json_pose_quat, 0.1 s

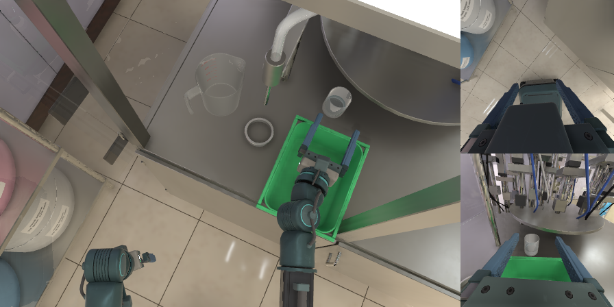R 674 -555 964, 66 -72 -22, -74 -67 -1, 78. L 559 -2 780, 0 0 -100, 0 -100 0, 80. Camera 480 -226 1791, 26 -10 -96, -35 -94 0
{"right": {"position": [0.674, -0.555, 0.964], "rotation": [0.249, 0.715, -0.318, 0.571], "gripper": 0.078}, "left": {"position": [0.559, -0.002, 0.780], "rotation": [0.000, -1.000, 0.000, 0.001], "gripper": 0.080}}

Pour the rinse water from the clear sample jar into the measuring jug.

{"right": {"position": [0.708, -0.582, 0.939], "rotation": [0.221, 0.750, -0.319, 0.535]}, "left": {"position": [0.559, -0.002, 0.779], "rotation": [0.000, -1.000, 0.000, 0.000]}}
